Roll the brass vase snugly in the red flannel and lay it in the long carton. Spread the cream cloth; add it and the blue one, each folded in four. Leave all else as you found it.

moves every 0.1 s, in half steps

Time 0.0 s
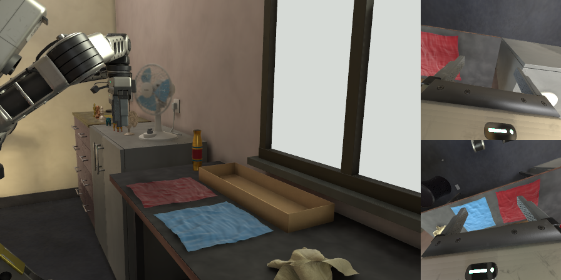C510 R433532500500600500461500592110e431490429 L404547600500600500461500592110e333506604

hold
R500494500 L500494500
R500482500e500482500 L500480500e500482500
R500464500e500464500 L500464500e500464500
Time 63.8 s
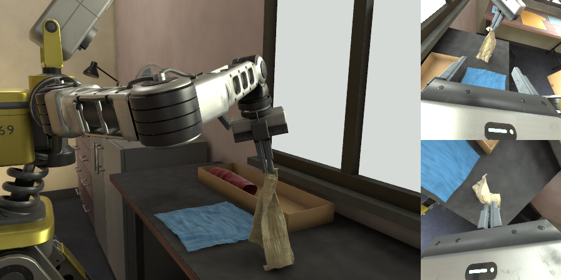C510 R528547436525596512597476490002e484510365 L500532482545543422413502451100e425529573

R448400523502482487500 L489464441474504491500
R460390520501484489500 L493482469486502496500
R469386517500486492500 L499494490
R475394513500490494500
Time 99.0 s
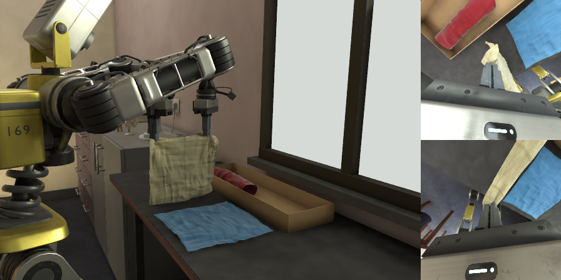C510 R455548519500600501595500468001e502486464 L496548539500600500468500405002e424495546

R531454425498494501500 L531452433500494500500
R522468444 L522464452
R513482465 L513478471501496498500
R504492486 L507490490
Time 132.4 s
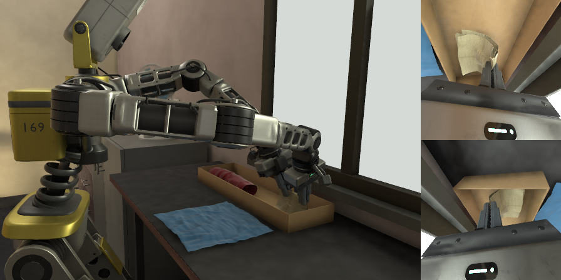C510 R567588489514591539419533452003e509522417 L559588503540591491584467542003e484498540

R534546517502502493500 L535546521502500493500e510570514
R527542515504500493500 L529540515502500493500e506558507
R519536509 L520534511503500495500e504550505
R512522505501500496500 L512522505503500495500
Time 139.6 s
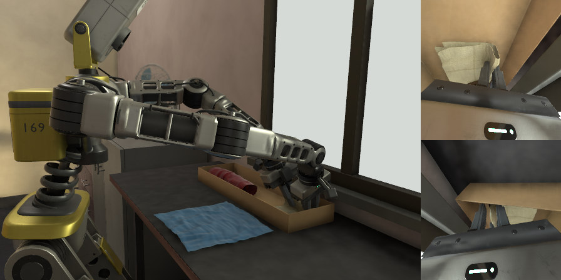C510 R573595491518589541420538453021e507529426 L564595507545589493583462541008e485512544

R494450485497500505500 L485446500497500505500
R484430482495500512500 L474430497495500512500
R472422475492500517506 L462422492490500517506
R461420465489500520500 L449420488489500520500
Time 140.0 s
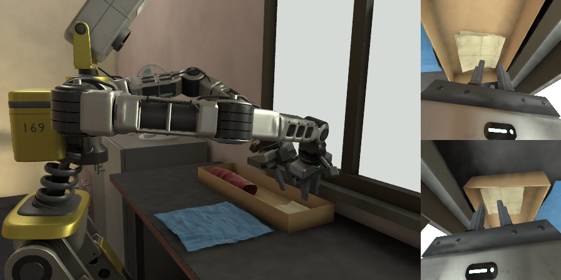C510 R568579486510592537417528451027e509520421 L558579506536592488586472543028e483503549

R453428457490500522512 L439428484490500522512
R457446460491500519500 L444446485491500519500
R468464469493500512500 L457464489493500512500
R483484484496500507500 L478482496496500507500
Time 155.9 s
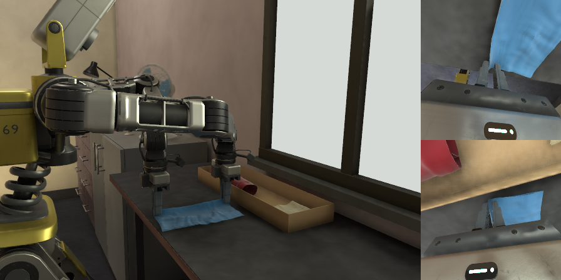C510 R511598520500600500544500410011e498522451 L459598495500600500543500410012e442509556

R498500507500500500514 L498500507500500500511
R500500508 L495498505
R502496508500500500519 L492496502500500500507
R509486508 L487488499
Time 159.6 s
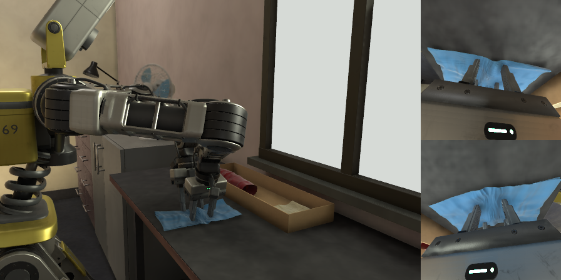C510 R492600491488596525411501454047e504521411 L485600506511596475592500539048e434518568

hold
R502506499500500500490 L500506500499500498490
R502506499500500500490 L500506500499500498490
R502506499500500500490 L501506502500500500490
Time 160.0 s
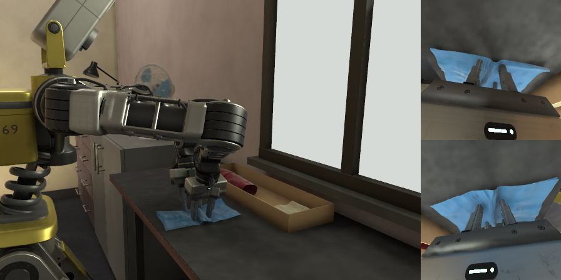C510 R492600491488596525411501454028e504521411 L485600506512596475592499539028e433518568

hold
hold
hold
R499506498499500498490 L501506502502500499490
R499506498499500498490 L501506502502500499490
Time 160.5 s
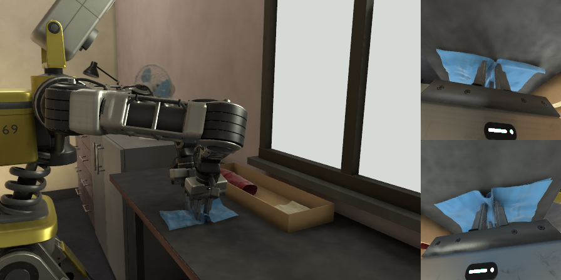C510 R492600491488596525411501454018e504521411 L485600506512596475592499539019e434518568

R501506498500500500491 L500506500500500500491
hold
hold
L499506502502500501497
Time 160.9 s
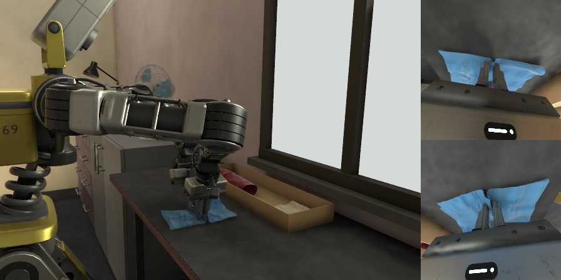C510 R492600491488596525411501454010e504521411 L485600506512596475592499539010e434518568

R500506500500500500495 L499506502502500501495
R499506498498500501495
R499506498 L499506502500500500500
hold
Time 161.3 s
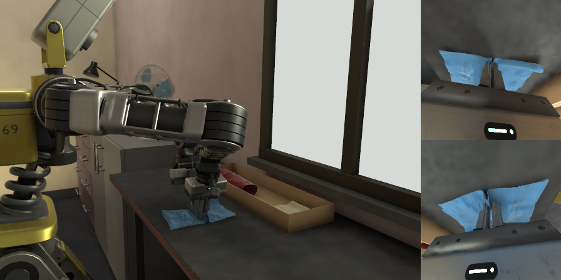C510 R492600491488596525411501454007e504521411 L485600506512596475592499539004e434518568

R499506498500500500500
hold
hold
hold
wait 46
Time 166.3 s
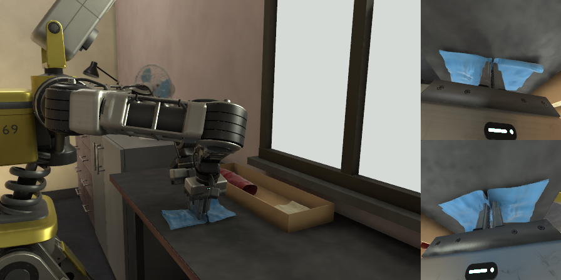C510 R492600491488596526411501454007e504521411 L485600506512596475592499539004e434518568

R499490498 L499490502
R499470498 L499470502
R502440499 L501438502
R502414499 L500414500
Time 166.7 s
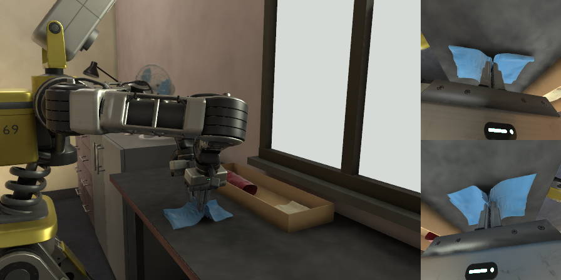C510 R492591491488596525411501454003e504518409 L485591506512596475592499539004e433514569

R501400498 L500400500e486440510
R499396498 L498396501e487440506
R500398500 L498396501e485444504
R500404500e495452495 L500404500
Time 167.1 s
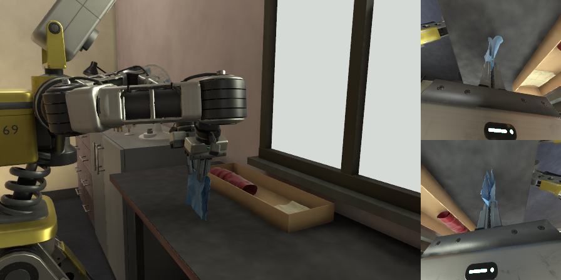C510 R492569491488596525411501455003e504509406 L485569506512596475592499539004e430502570

R500424500 L500424500
R500448500 L500448500
R500476500 L500474500
hold
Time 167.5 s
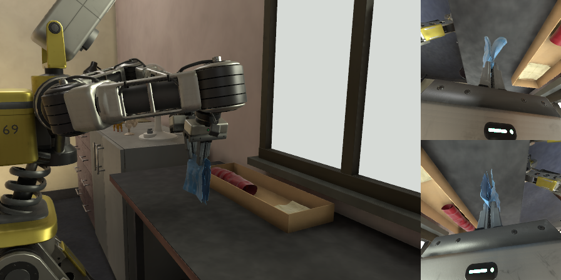C510 R492560491488596525411501454003e503503406 L485559506512596475592499539004e428496570

R502500499
hold
hold
hold
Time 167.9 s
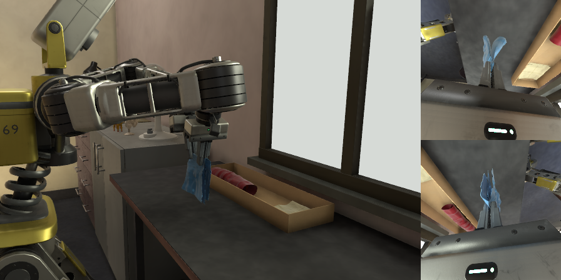C510 R492560491488596525411501454003e503503405 L485560506512596475592499539004e428496570

hold
hold
hold
hold
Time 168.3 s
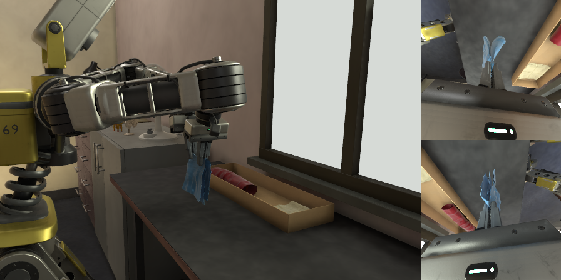C510 R492560491488596525411501454003e503503405 L485560506512596475592499539004e428496570

hold
hold
hold
hold
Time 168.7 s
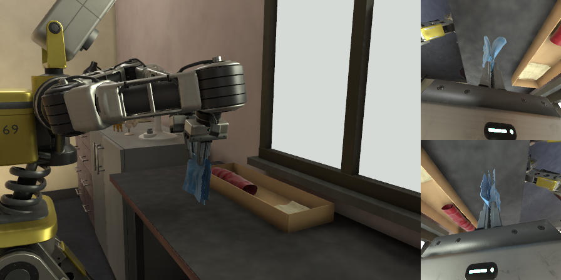C510 R492560491488596525411501454003e503503405 L485560506512596475592499539004e428496570

hold
hold
hold
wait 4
B501500499
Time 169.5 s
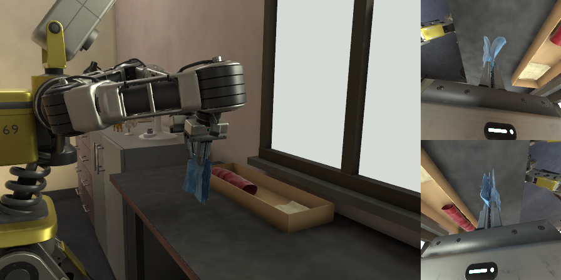C510 R492560491488596525411501454003e503503405 L485560506512596475592499539004e428496570

B509500489
R500500500 L501500502 B521500473
R504502499 L504502501 B530499462
B529499463
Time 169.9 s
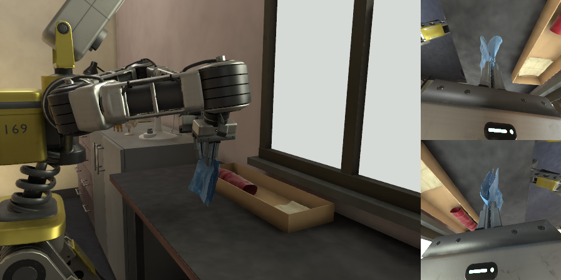C510 R498559489490596526409501459003e505503402 L492559504511596475594499534004e442496571

B519499475
hold
R496498501
hold
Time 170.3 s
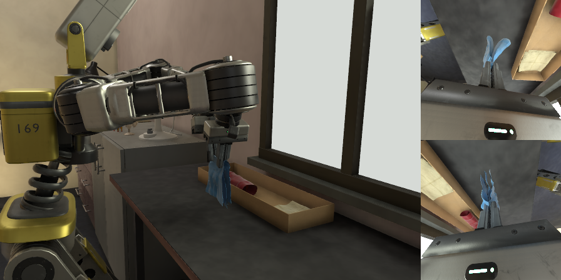C510 R506560485491596526406501465003e507503399 L501560501509596474596499529004e451496571

L501500502
hold
hold
hold
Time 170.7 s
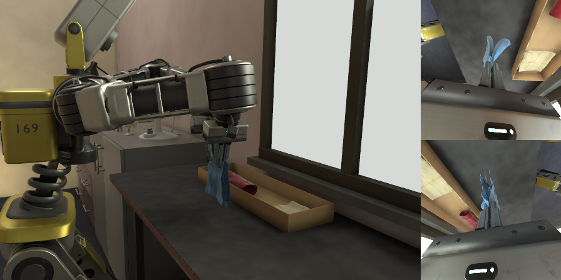C510 R506560485491596526407501464003e507503399 L500560501509596474596499529004e451496571

L500500500
R504502505501498498500 L503502503501498498500
R511504516502496493500 L508506514503496495500
R521510531503492489500 L517510531503492489500
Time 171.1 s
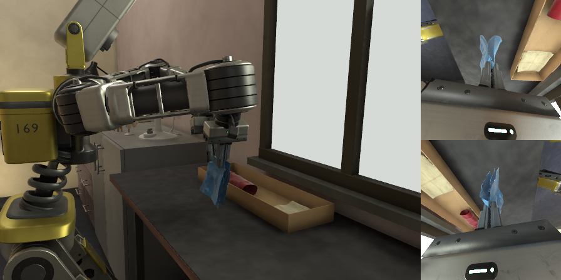C510 R507560487493596527407503463003e507503400 L501560502511596475595497530004e450496571

R537518550505488482500 L531518550507488481500
R552526560509486479500 L544526558509486479500
R563534559509486481500 L556534557507486481500
R569540553508488483500 L562540551508488483500
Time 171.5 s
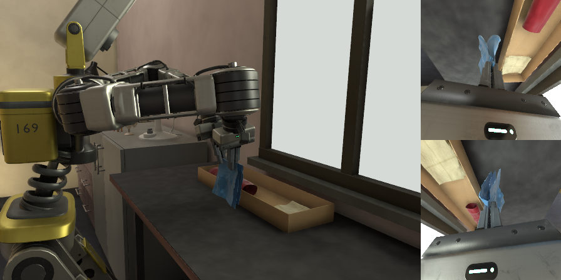C510 R517565499502595532412517455003e510506409 L510566513526595482591482539004e448497575

R573546546506492486500 L569544545507490488500
R574544539506494490500 L569544539506494490500
R571540536506496492500 L566540535504496491500
R564534534504498493500 L559532533504498493500
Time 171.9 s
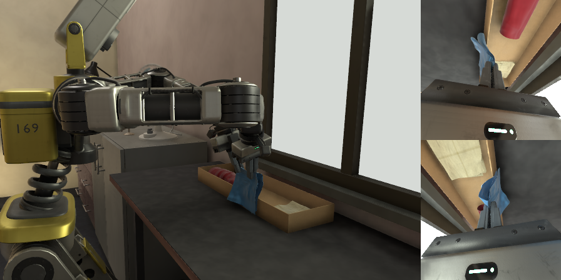C510 R532575508508593536417526451003e511513419 L525575522535593487587474542004e451504573

R557528532504500493500 L554528530505498495500
R554526528502500493500 L552526529503500495500
R549530528503500495500 L547528528503500495500
R546532529503502495500 L544532529503500495500
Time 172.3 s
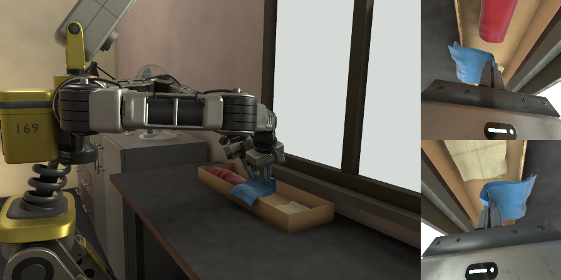C510 R543581514511592538418530451003e511518427 L536581529538592489585470542004e455510569

R543536527503502495500 L543538527503500495500
R542540523502500493500 L540542524503500495500
R539546520502500493500 L537544521502500493500
R532546516504500493500 L532544518502500493500
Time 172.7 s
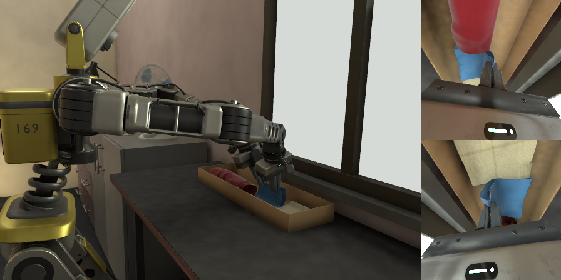C510 R552590520515591539419534452003e509524437 L545590534541591491584466541004e458518565

R525542514504500493500 L525540514504500493500
R519532509 L517532510
R512518505501502498500 L510518506
R504508501 L505508503501498498500
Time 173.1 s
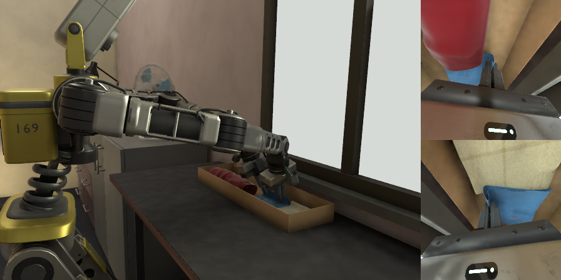C510 R556597522518589541420538453003e507529442 L549597536544589492583463541004e460523561

hold
L500500500500500500500
hold
hold
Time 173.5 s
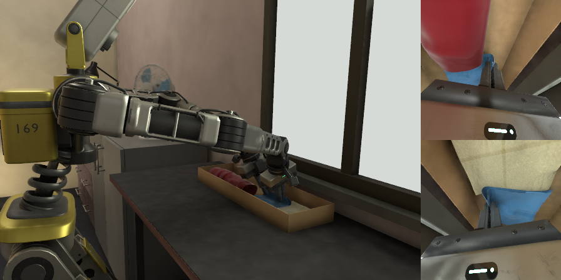C510 R556597522518589541420538453003e507530441 L549597536545589493583462541004e460523561

hold
R500500500500500500506 L500500500500500500506
hold
hold
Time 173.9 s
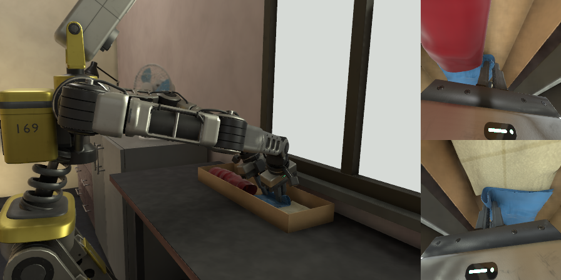C510 R557597522518589541420538453007e507530441 L549597536545589493583462541009e460524561

L500500500500500500497
hold
L500500500500500500505
hold
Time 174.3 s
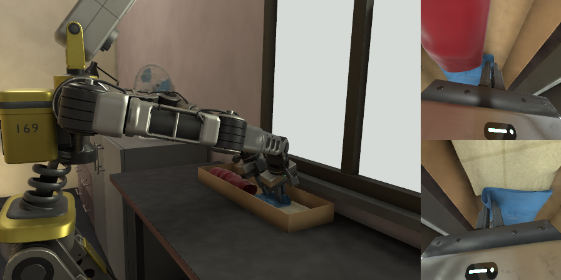C510 R557597522518589541420538453007e507530441 L549597536545589493583462541004e460524561

hold
hold
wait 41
R500498500500500500512 L500498500500500500511
R501492498 L498492501
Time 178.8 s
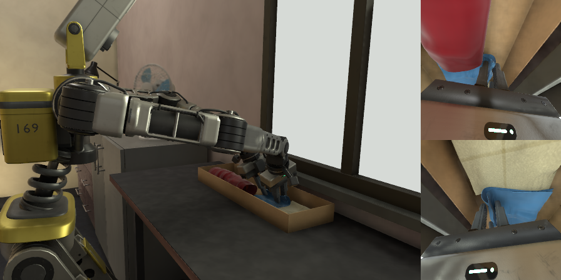C510 R556597522518589541420538453019e507530441 L549597536545589493583462541020e460523561

R501484496500500500503 L495484504500500500509
R498466492498500501500 L490466503499500502500
R492450488497500505500 L486450502497500505500e494460516
R484432480495500512500 L474430497494500510500e491450521
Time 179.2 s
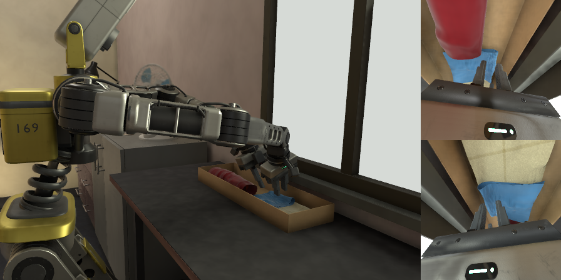C510 R555588520516590540419535453022e509525438 L546588537542590492584464541022e458518564

R473422472492500517519 L462422492492500517520
R461420463489500520500 L449422488489500520500
R453428459487500520538 L439428484488500522538
R458446462490500517500 L444444487491500519500
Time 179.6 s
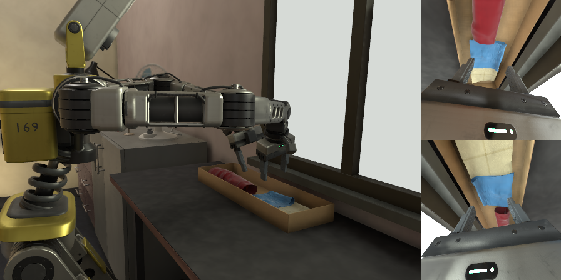C510 R547572512504594533415521451079e511515431 L535572534529594484588480544080e454508570

R467464470494498514500 L457464489494500514500
R482484482496498509500 L477484494
R495494495 L491494498
hold
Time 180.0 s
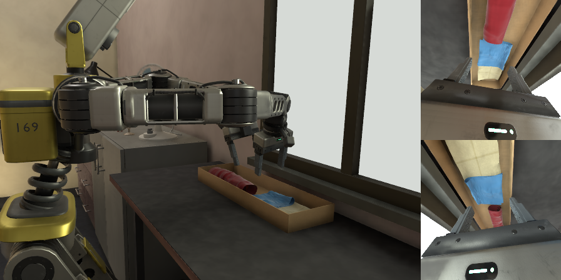C510 R544569509499595531415515450079e511513428 L531569533525595483588485544080e452505572

hold
hold
hold
hold
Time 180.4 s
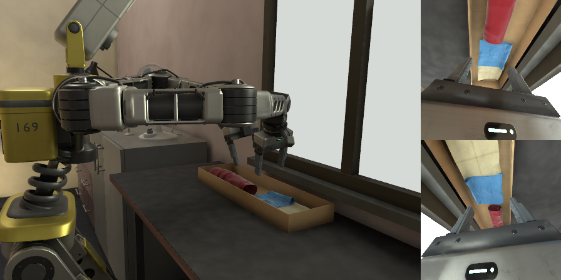C510 R544569509499595531415515450079e511513428 L531569533525595483588485544080e452505572

hold
hold
hold
hold
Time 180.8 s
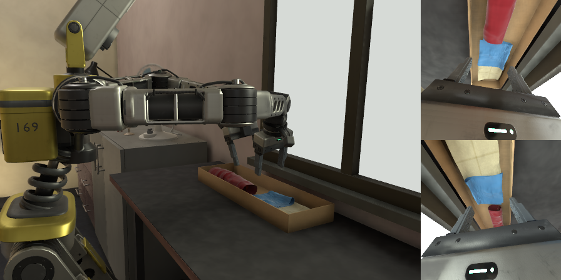C510 R544569509499595531415515450079e511513428 L531569533525595483588485544080e452505572

done
